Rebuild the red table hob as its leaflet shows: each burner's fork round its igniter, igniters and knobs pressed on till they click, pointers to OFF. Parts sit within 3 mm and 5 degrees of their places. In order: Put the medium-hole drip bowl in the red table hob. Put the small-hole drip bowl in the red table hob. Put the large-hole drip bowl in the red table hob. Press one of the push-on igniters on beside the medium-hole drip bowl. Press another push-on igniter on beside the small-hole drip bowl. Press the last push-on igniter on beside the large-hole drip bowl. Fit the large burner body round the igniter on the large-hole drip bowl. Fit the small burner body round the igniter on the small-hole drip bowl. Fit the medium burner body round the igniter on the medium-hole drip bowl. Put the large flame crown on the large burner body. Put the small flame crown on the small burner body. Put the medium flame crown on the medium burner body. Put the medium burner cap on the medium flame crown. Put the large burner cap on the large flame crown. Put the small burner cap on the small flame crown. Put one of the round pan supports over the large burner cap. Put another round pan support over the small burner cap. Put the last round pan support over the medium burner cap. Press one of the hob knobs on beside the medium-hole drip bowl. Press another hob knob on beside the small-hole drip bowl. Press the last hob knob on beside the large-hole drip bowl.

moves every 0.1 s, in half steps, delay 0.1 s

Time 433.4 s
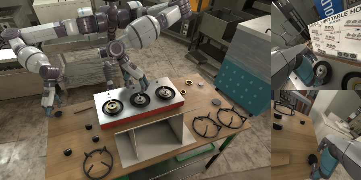C544 R373695404500600499482499402032t524522636i524594637m508554593e291621506 L504655417499600500407499536068t521487653i533398655m510398655e570574496

L606498544e582498571
L604502542e578504572
L603508541e576512574
L603510541499500499500e572512578
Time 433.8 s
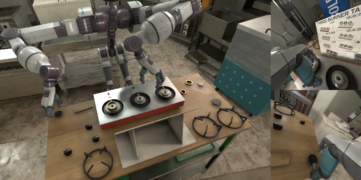C544 R373694404500600499482499402032t524522636i524594637m508554593e291621506 L526655426499600500407499536068t521487653i533398655m510398655e587575511

L606514541e569516581
L604518542e565520582
L602526542e560526580
L600532541e556528582
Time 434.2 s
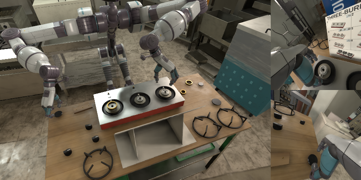C544 R373694404500600499482499402032t524522636i524594637m508554593e291621506 L549658435500600500407500536068t521487653i533398655m510398655e602579529

L599538539e552532580
L595544538e546536577
L591554536e540540570
L584566534e536542565
